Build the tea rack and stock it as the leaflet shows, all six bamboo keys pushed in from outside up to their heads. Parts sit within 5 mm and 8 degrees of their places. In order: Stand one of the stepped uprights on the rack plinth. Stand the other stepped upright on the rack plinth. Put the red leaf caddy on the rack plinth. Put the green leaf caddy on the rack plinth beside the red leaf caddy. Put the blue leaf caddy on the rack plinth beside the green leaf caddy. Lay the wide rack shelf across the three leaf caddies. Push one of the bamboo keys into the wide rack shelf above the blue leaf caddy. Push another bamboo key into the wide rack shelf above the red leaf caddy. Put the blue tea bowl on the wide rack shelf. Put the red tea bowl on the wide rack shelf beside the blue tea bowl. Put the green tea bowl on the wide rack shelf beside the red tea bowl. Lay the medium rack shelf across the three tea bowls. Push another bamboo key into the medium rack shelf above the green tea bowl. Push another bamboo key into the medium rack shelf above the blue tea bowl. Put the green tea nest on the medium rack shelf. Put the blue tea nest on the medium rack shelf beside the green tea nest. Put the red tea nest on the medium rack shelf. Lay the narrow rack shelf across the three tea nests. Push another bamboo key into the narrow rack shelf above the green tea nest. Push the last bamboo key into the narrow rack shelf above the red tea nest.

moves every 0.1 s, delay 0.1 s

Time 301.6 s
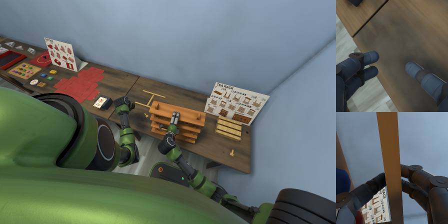C560 R515663341527492596498400492007t500487645i512512647m488512646e559656224 L410707377450584523583538541036t500527645i512474646m488474646e449655275

Rt500497500i500503500m500503500
Rt500496500i500504500m500504500
Rt500487500i500512500m500512500
Rt500489500
hold
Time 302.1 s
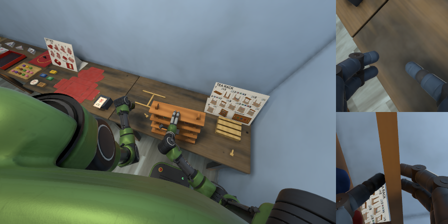C560 R515663342527492596498400492019t500481645i512517647m488517646e559656224 L410707377450584523583538541036t500527645i512474646m488474646e449655275

Ri500504500
R500499496m500502500
R496499484
R492499470
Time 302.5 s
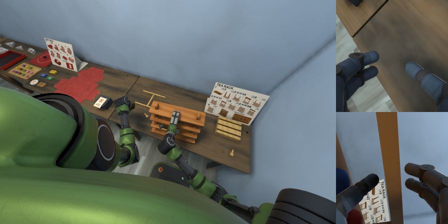C560 R515663341527492596498400492035t500473645i512525647m488525646e559656224 L410707377450584523583538541036t500527645i512474646m488474646e449655275

R489500458
R489500455500500502500
R493501460495502509500
R500502468490505518500
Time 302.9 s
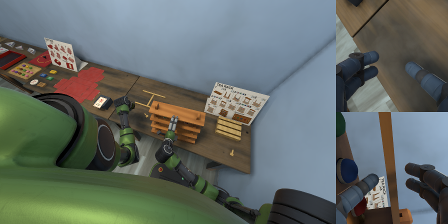C560 R512663329527492596498400493036t500473645i512526647m488526646e564656221 L410707377450584523583538541036t500527645i512474646m488474646e449655275

R514508474484510524500
R527514477480515527500
R539520477478520525500
R548523476477523522500
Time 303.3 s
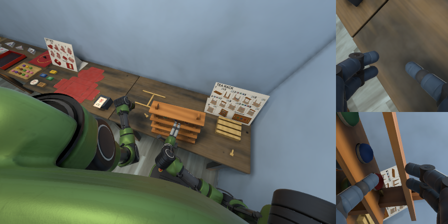C560 R515666319536516592523403508036t500473645i512526647m488526646e567655219 L410707377450584523583538541036t500527645i512474646m488474646e449655275

R552525476478525519500
R555527476479526516500
R556527477480526514500
R556527478481526512500
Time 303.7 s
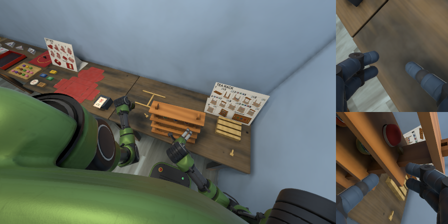C560 R533676311551549570550416522036t500473645i512526647m488526646e569655213 L410707377450584523583538541036t500527645i512474646m488474646e449655275

R557527478483527511500
R557527479485528510500
R558527481487529510500
R559527482489529510500
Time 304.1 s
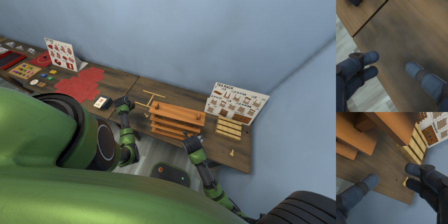C560 R553686303561570538568430520036t500473645i512526647m488526646e566654208 L410707377450584523583538541036t500527645i512474646m488474646e449655275

R560527485491531511500
R561527487493533512500
R562527490495533513500
R562528491496532513500
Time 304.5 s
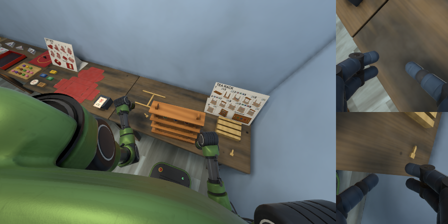C560 R574696297558581506581442499036t500473645i512526647m488526646e558654209 L410707377450584523583538541036t500527645i512474646m488474646e449655275

R563529493499531514500
R563529493501529516500
R564529493505528517500
R565528493508527518500
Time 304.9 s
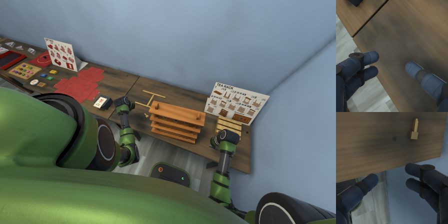C560 R596707294540590484585457469036t500473645i512526647m488526646e555656218 L410707377450584523583538541036t500527645i512474646m488474646e449655275

R565528493512526518500
R563526492515525517500
R555522491516522514500
R544517492514518511500
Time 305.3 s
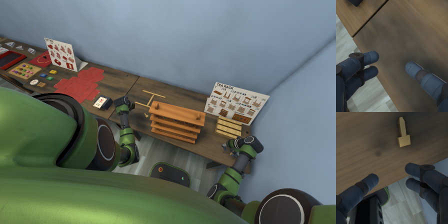C560 R618717292513598487577482438036t500473645i512526647m488526646e562656229 L410707377450584523583538541036t500527645i512474646m488474646e449655275

R527510494510512506500
hold
hold
hold
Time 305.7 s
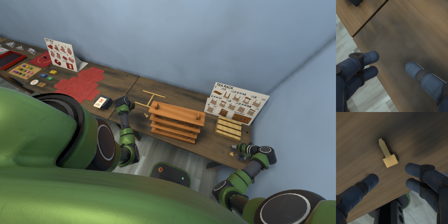C560 R629722291501600499566499425036t500473645i512526647m488526646e568655232 L409707377450584523583538541036t500527645i512474646m488474646e448655275

hold
hold
R499500500
R499501501
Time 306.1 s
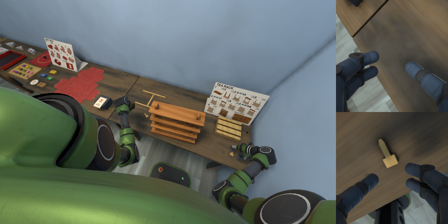C560 R629722291502600499566498425036t500473645i512526647m488526646e568655232 L410707377450584523583538541036t500527645i512474646m488474646e449655275

hold
R499500500
hold
hold
R500512499
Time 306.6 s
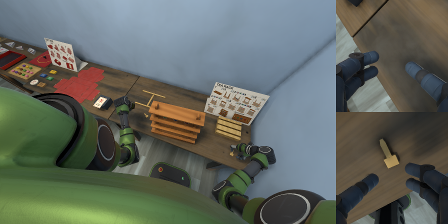C560 R629722291502600499566498425036t500473645i512526647m488526646e568655232 L410707377450584523583538541036t500527645i512474646m488474646e449655275

R500523499
R499529499
R499526499
R499522499
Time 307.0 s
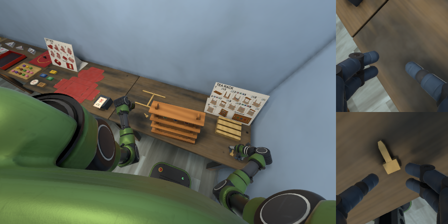C560 R628730291501600499566498425036t500473645i512526647m488526646e569655232 L409707377450584523583538541036t500527645i512474646m488474646e449655275

R500518499
R500511499500500500500
hold
hold
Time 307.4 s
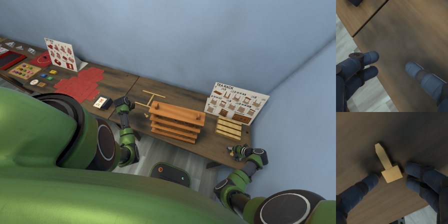C560 R628736291501600499566498425036t500473645i512526647m488526646e570655233 L409707377450584523583538541036t500527645i512474646m488474646e449655275

Rt500500501
hold
Rt500503501i500496500m500496500
Rt500505500i500495500
Rt500505500i500495500m500496500
Rt500506500i500495500m500496500
R500501499t500506500i500495500m500496500
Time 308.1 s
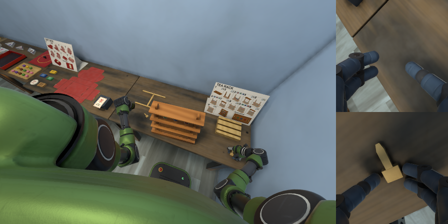C560 R628736291501600499566498425029t500476646i512522647m488523646e570655233 L410707377450584523583538541036t500527645i512474646m488474646e449655275

Rt500506500i500495500m500496500
Rt500506500i500495500m500496500
Rt500501500i500499500m500496501
Rm500496500
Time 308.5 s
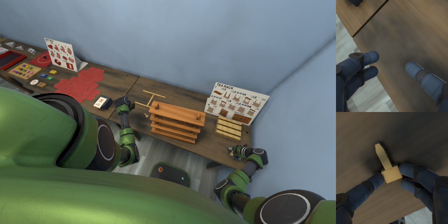C560 R629736291501600499566498425020t500481646i512518647m488518646e570655233 L410707377450584523583538541036t500527645i512474646m488474646e449655275

Ri500500499m500495500
Rm500494499
Rm500495500
Rm500495500
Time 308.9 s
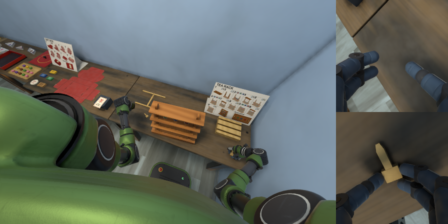C560 R628736291501600499566498425018t500481646i512519647m488513647e570655233 L410707377450584523583538541036t500527645i512474646m488474646e449655275

Rm500496500
Rm500495500
Rm500498500
Rt500505498i500497499m500498499
